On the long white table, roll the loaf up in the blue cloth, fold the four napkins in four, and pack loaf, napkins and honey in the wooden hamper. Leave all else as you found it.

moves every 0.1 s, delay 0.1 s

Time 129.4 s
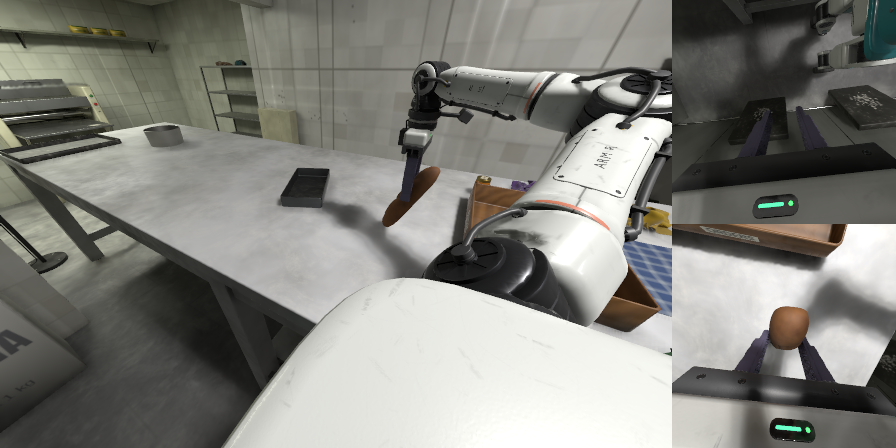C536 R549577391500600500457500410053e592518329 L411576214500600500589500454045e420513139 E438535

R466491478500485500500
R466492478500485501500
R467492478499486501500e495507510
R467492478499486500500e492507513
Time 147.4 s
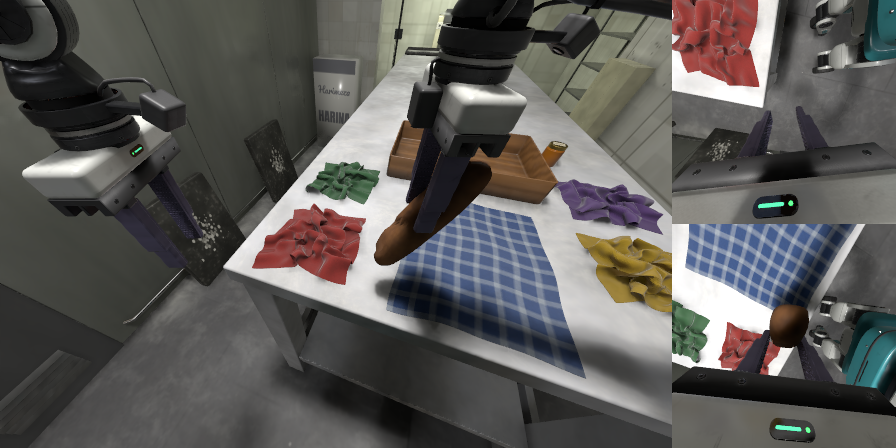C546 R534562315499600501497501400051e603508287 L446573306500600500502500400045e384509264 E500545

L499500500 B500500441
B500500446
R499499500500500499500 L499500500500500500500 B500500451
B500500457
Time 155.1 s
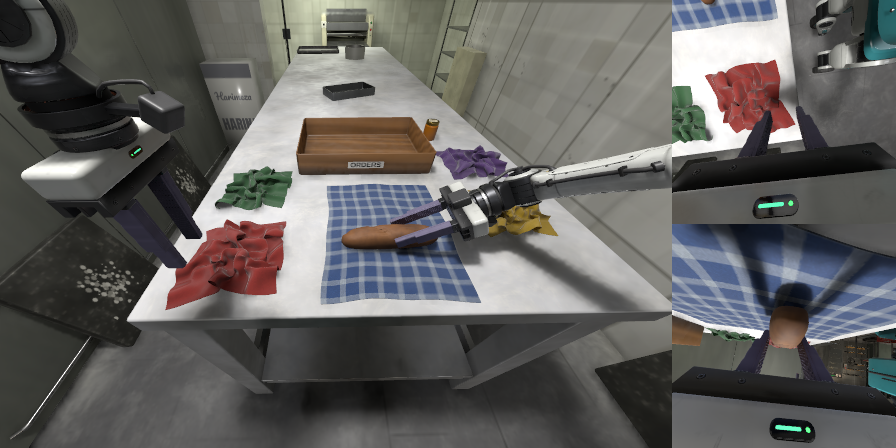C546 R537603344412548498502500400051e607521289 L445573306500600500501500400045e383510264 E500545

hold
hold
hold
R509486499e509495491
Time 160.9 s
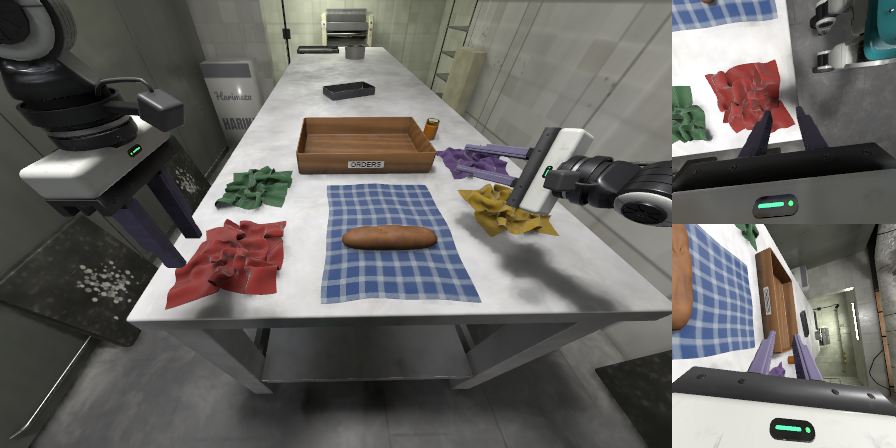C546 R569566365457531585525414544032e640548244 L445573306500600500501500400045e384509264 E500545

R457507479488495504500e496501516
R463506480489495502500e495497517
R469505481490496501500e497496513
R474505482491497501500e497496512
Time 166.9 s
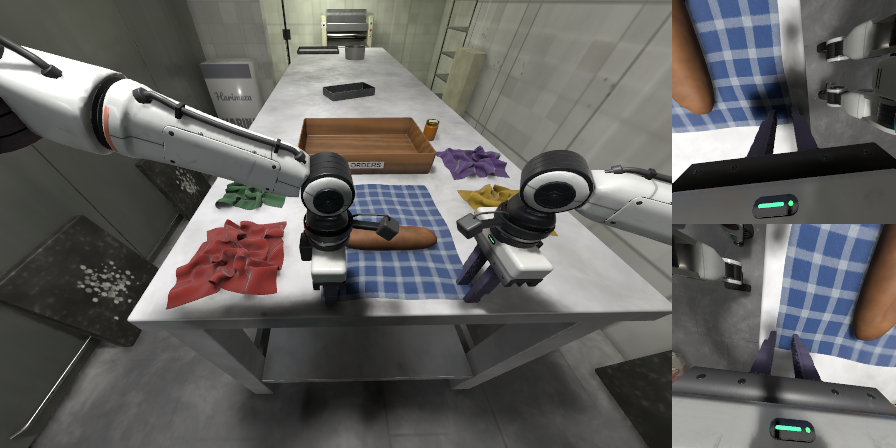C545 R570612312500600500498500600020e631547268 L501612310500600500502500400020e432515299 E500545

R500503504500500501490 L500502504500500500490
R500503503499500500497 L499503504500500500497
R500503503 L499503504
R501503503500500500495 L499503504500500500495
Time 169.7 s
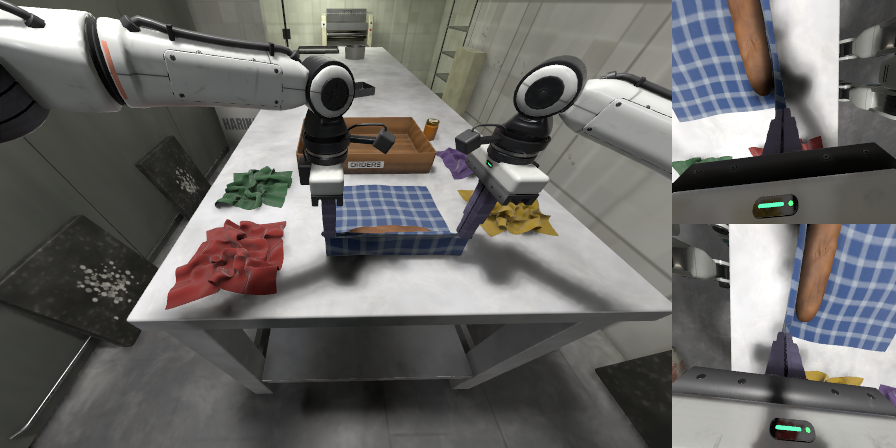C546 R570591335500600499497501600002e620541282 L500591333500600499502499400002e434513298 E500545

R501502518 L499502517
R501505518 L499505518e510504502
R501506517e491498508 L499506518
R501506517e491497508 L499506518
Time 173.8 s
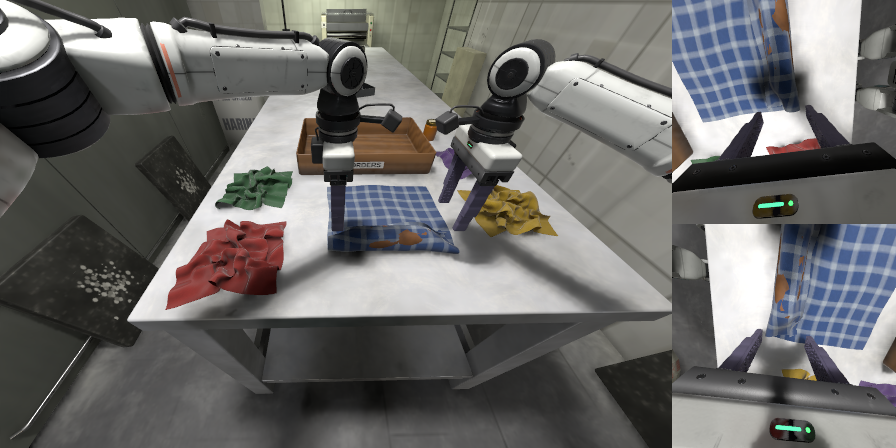C545 R566589345501600501498499600079e613539289 L504589344500600500502500400080e443516300 E500545

hold
R500500500
hold
B502500499
B504500498
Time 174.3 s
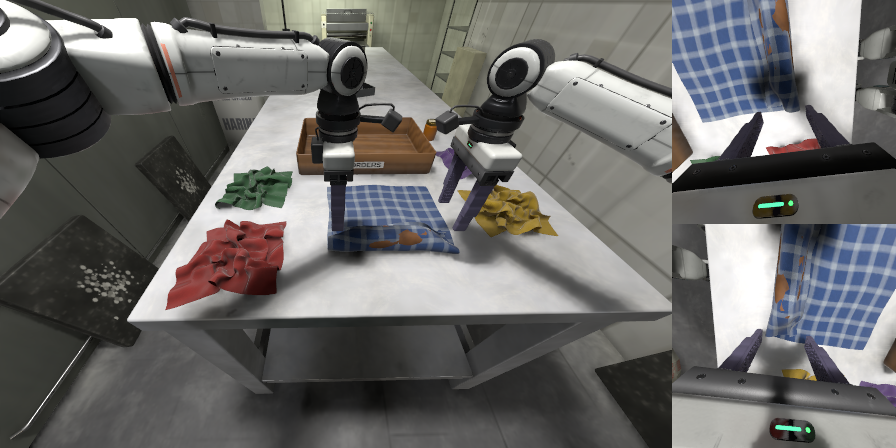C546 R566589345501600501498499600079e613539289 L503589344500600500502500400080e443516300 E500545

B505500498
B506500497
B507500496
B508500496
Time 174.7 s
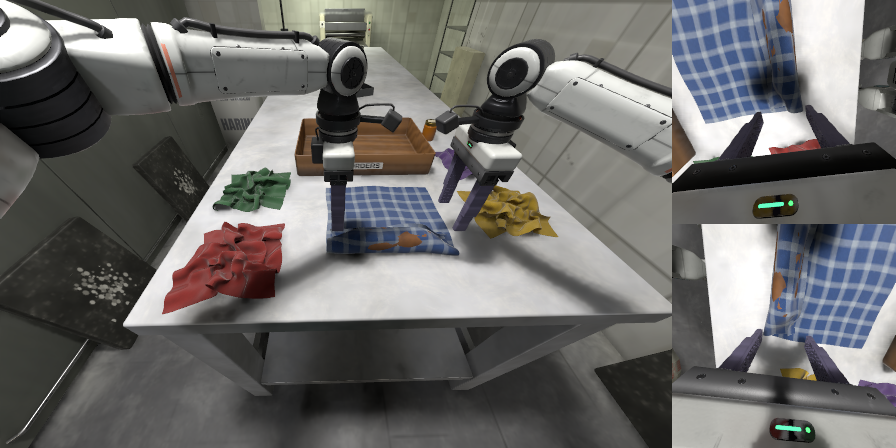C546 R566589345501600501498499600079e613539289 L503589344500600500502500400080e443516300 E500545

B509500496
B509500495
B510500495
B510500495
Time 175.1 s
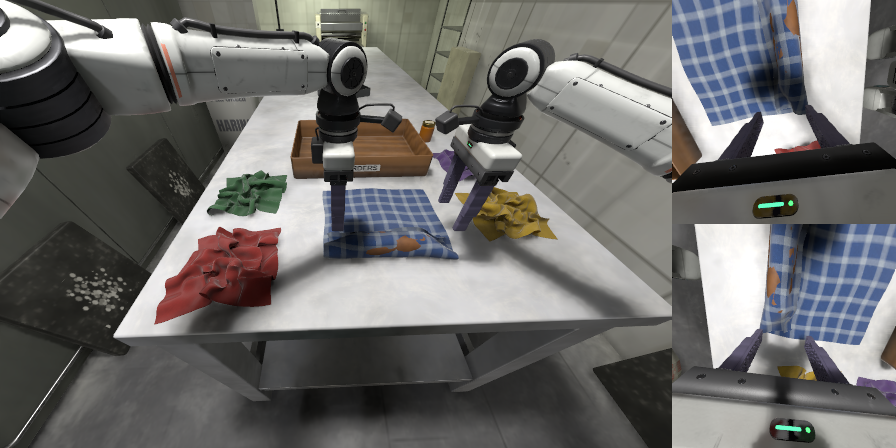C546 R566589345501600501498499600079e613539289 L503589344500600500502500400080e443516300 E500545

B510500494
B510500494
B510500495
B509500495
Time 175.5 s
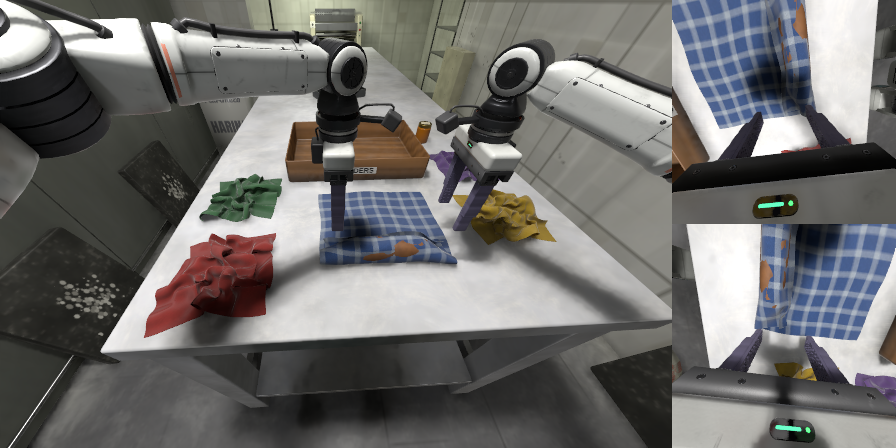C546 R566589345501600501498499600079e612539289 L503589344500600500502500400080e443516300 E500545

B509500496
B508500496
B507500496
B506500497
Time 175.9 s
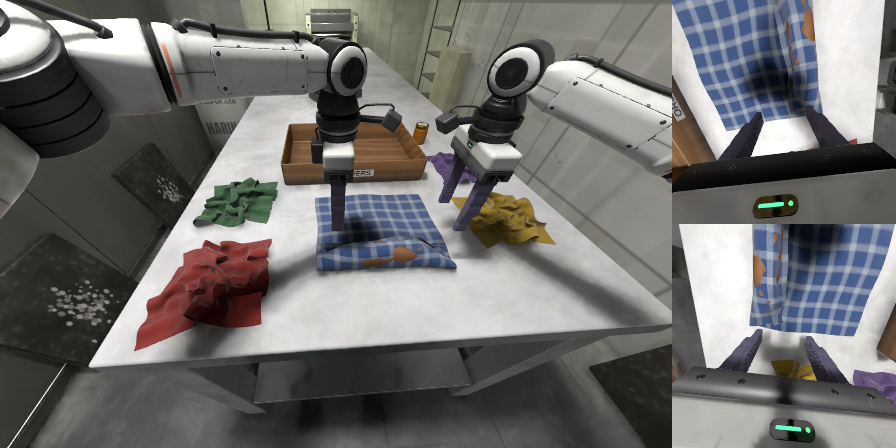C546 R566589345501600501498499600079e613539289 L503589344500600500502500400080e443516300 E500545

B505500498
B503500498
B502500499
hold
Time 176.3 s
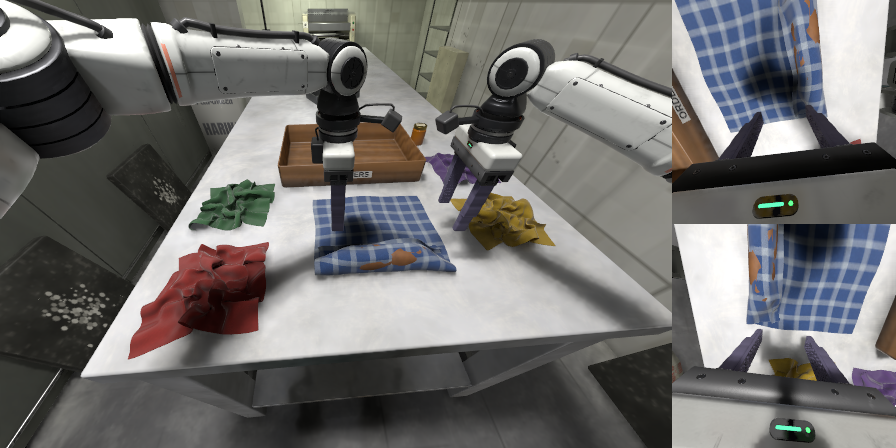C546 R566589345501600501498499600079e613539289 L503589344500600500502500400080e443516300 E500545

hold
hold
hold
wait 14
R494502495504498505500 L502503495502500495500
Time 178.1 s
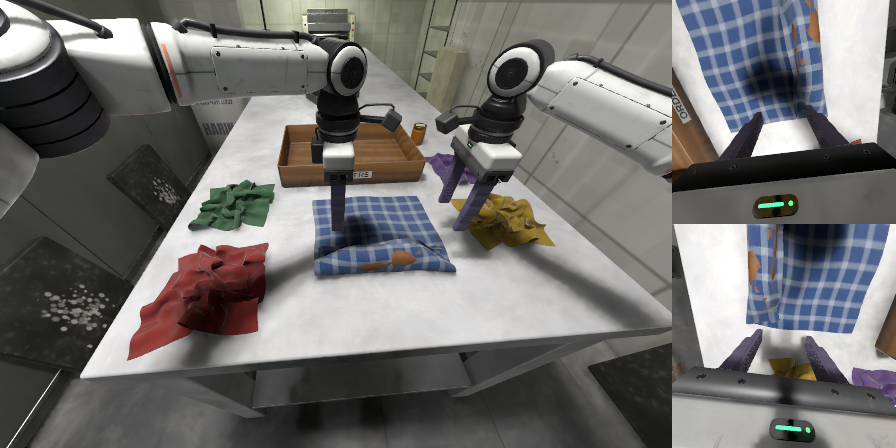C546 R566589345501600501498499600079e612539289 L503589344500600500502500400080e443516300 E500545

R488503490507496511503 L505505490504500490503
R486503487509496513500 L506504488505501488500
R486503487509496513500 L506504488505501487505
R486503487508495513500 L506505488505501487500
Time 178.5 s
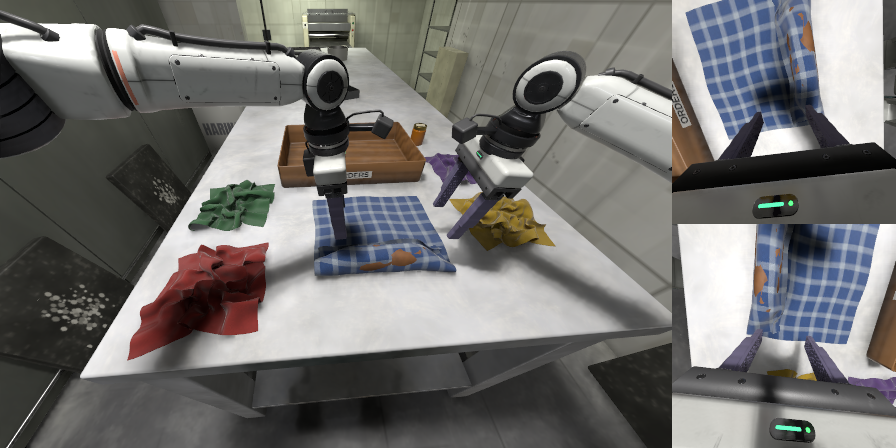C546 R561590341486598511494488599079e620542283 L506591340514599506502506400081e433516299 E500545

R486503488508495513500 L506505488504500488500
R486503487508496513500 L506505488504500488500e474504494
R487502487509496513500 L505505488505501488504e473504492
R487501487509495513500 L505504488505501488500e473507492
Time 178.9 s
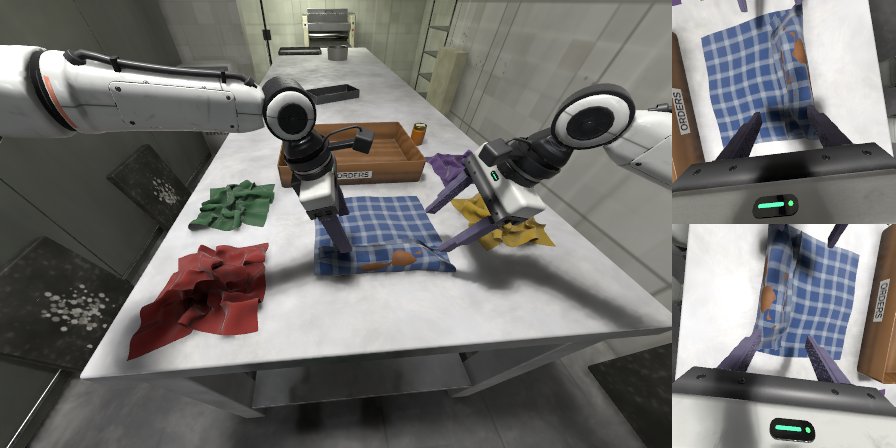C546 R555591335466591522491474596082e629547271 L508593335532594514504513401089e420517297 E500545

R486502487508495513500 L505504488504501487500e476510493
R486501487508495513503 L505504488504501487500
R487501486508495513500 L505504488505500488503
R487501486509496513500 L505504487505500488500
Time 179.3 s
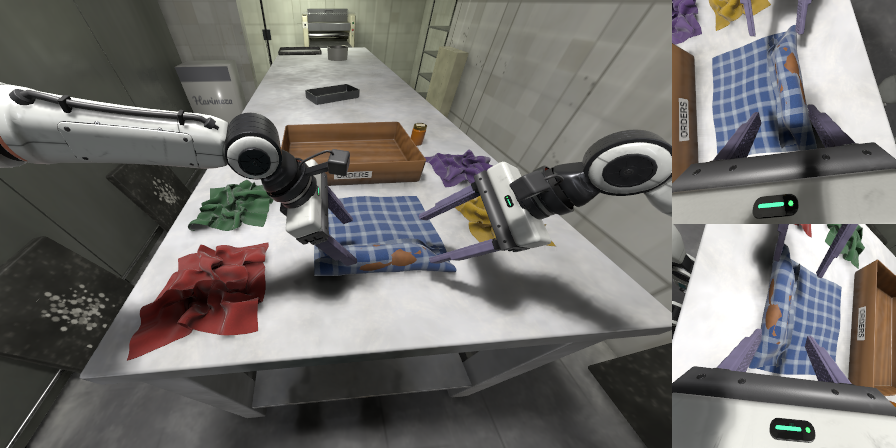C546 R549592329447580530491459591082e636549257 L510594330549585520506520402092e409521293 E500545

R488501488508496512500 L505503488504501489500
R493500493505497508500 L503502493502501493500
R498500498 L501501498
hold
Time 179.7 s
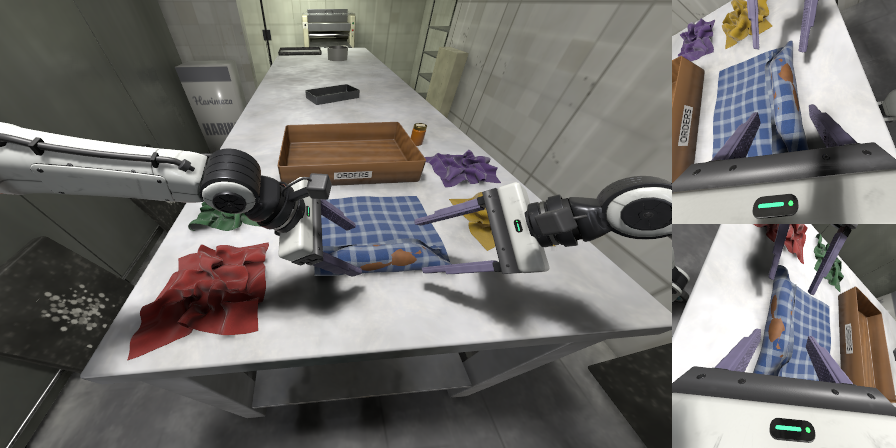C546 R546592325435568535493449586085e640548246 L512596326560576524508524403092e402525290 E500545

hold
hold
hold
L504508504498500500496
L509516509497500500500
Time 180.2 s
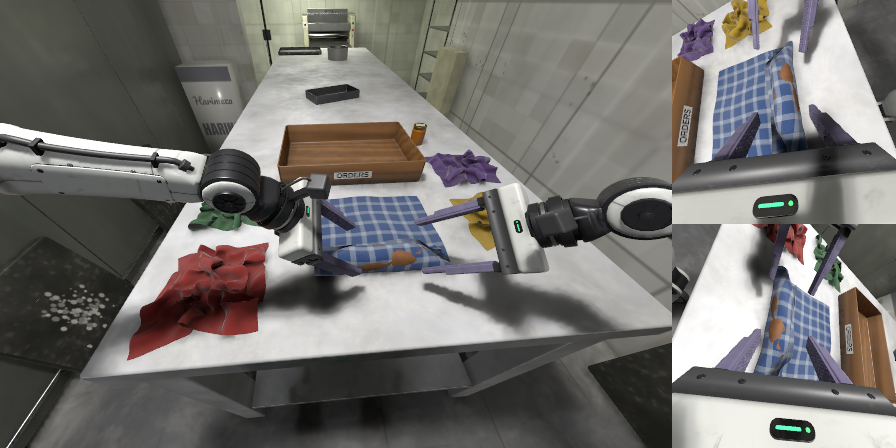C546 R545592325435568534493450586085e640548246 L512596326560577524508524403092e402525290 E500545

L510519509
L509517505499500500500
L507514503e510503506
L505510503e507502504
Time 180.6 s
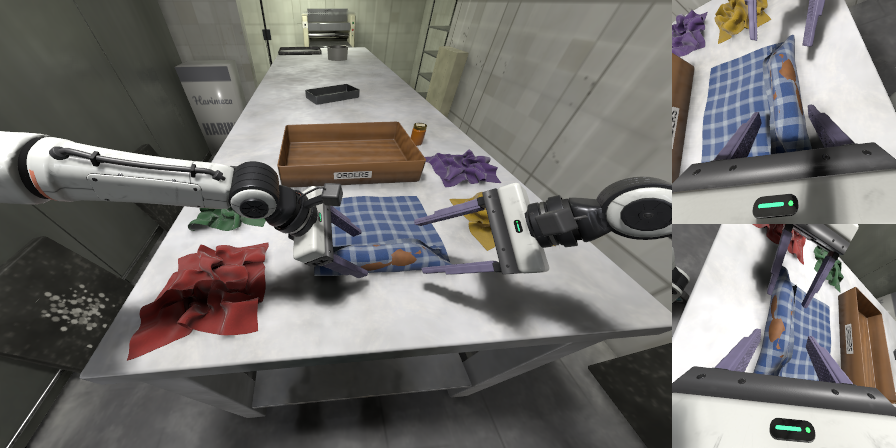C546 R545592325435568534493450586085e640548246 L517604329560577521508521402088e407530294 E500545

L504507502
L503506501
L502503501
hold
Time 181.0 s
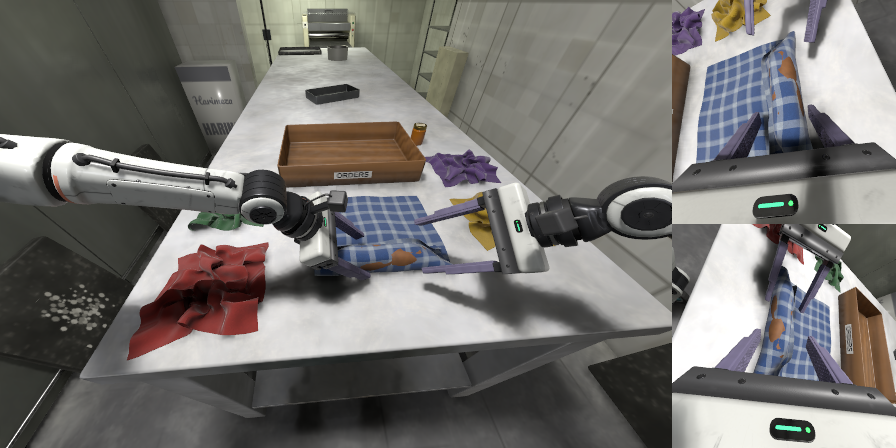C546 R545592325435568534493450586085e640548246 L518607330560577521508521402088e409531295 E500545

hold
hold
L500500498500500500493
L500501496
L500501496
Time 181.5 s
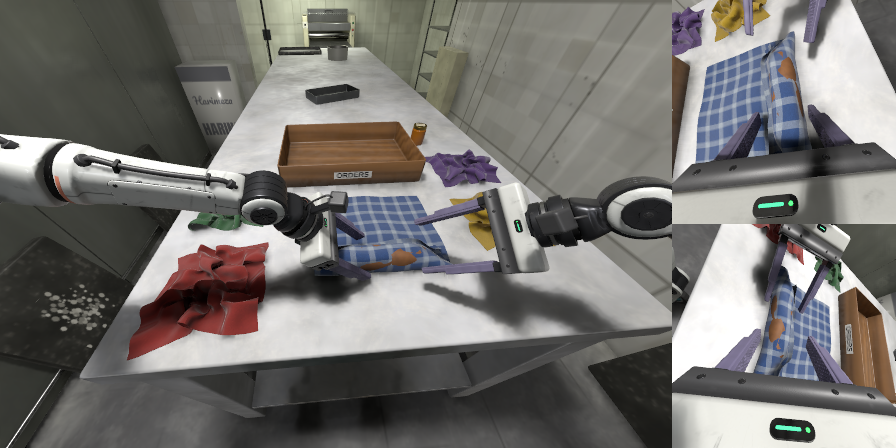C546 R545592325435568534493450586085e640548246 L518607329560577521508521402088e409531296 E500545

L500501496
hold
L500500499500500500493
hold
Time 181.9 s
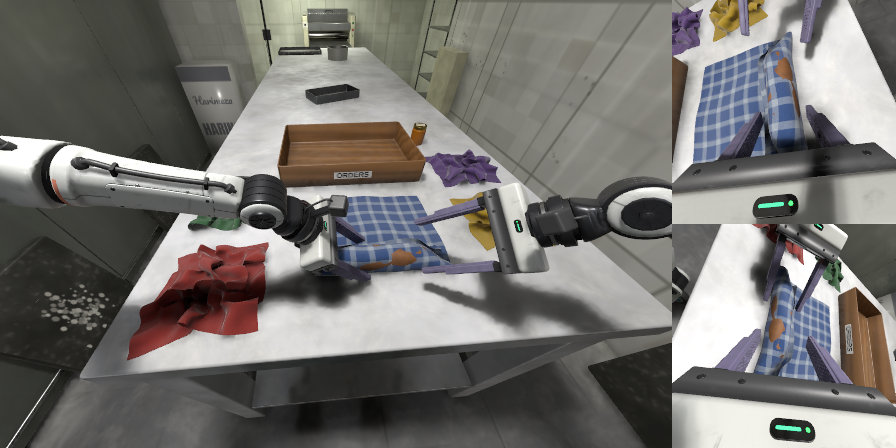C546 R545592325435568534493450586085e640548246 L518607328560577521508521403074e409531295 E500545

L500500500500500500493
hold
L500500500500500500493
hold
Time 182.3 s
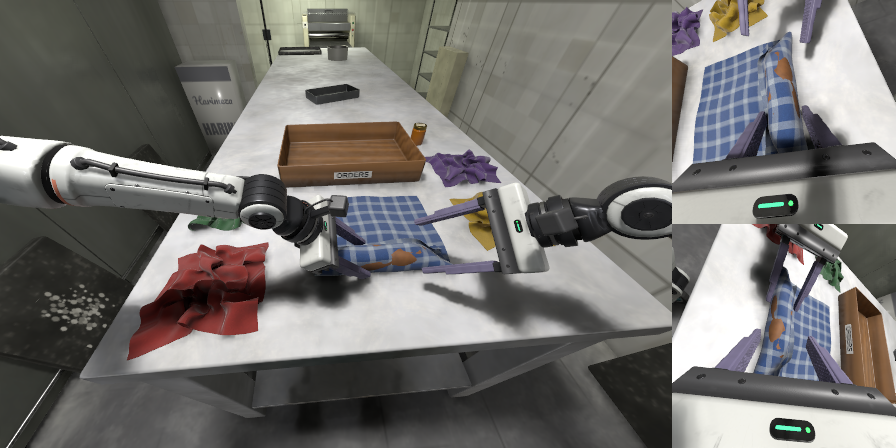C546 R545592325435568534493450586085e640548246 L518607328560577521508521402060e409531295 E500545

L500500500500500500493
hold
L500500501500500499493
hold
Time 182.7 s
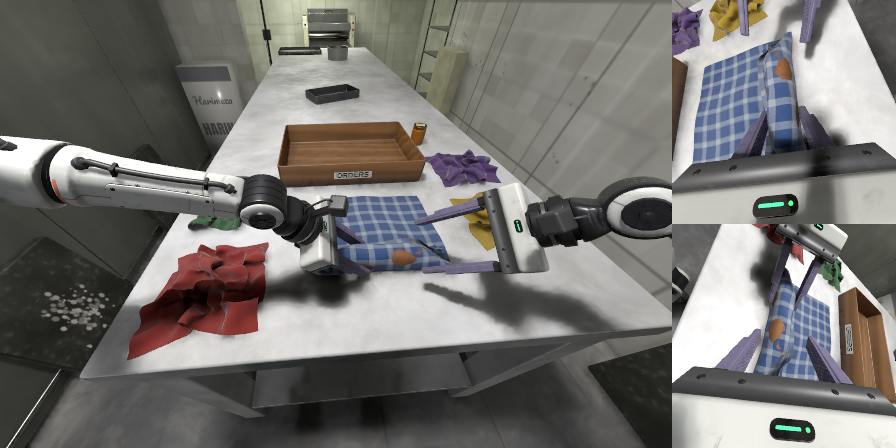C546 R545592325435568534493450586085e640548246 L518607328560577521508521402056e409531295 E500545

L500500500500500500493
hold
hold
hold
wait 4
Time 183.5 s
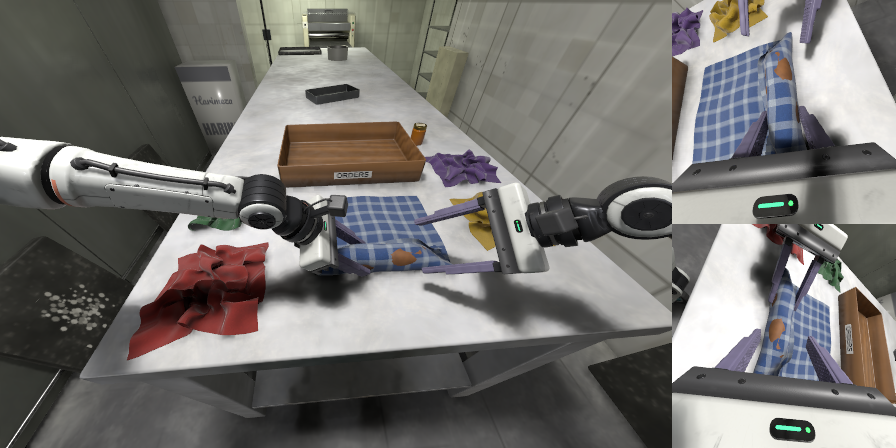C546 R545592325435568534493450586085e640548246 L518607328560577521508521402056e409531295 E500545

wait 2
R499501500501500500500 L500499501494500500500
R499502500502501500497 L500497501488500500500
R499502500502501500500 L500496501486500499500
R499501500502500500500 L500496500486499499500
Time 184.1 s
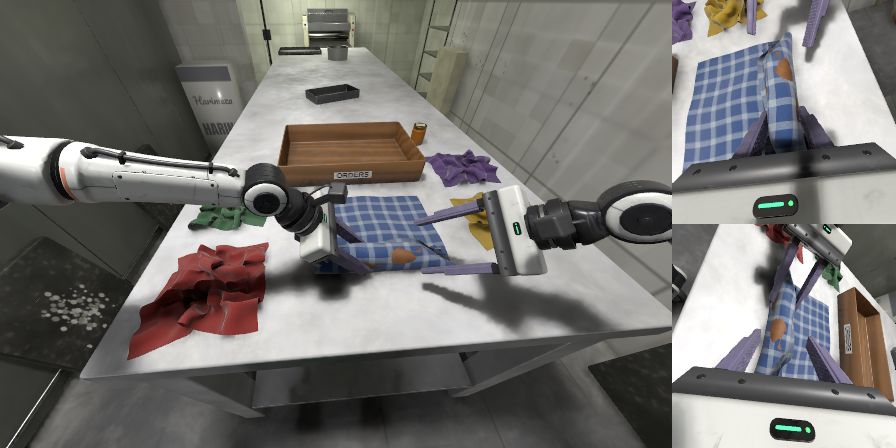C546 R545593325435567536494448585085e640548246 L518606328560579512508509401055e409532296 E500545

R500502500503500500500 L500496500486500499500
R500502500503500500500 L501496500486500498500
R499502500503500500500 L501496500486500498500
R499502500503500500500 L500497500486500498500e508510504
